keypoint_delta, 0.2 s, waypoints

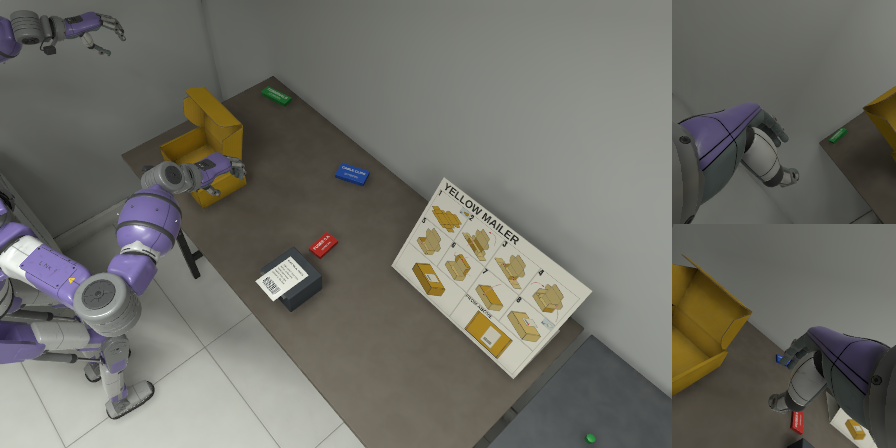R -278 984 844, 19 96 22, 60 -29 75, 50, tips 15 14 124, 21 80 125, 4 80 125, -12 79 122. L -647 905 1302, 41 87 29, -71 50 -50, 45, tips 15 -17 124, 21 -77 125, 4 -77 126, -13 -77 121. Base. Camera 2026, 0 81 59, 100 0 0

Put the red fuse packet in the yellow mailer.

R520468472515498521517484512t500500500r500500500 L500500500503498502497503498t500501500i500501500m500501500r500499500 B500500500
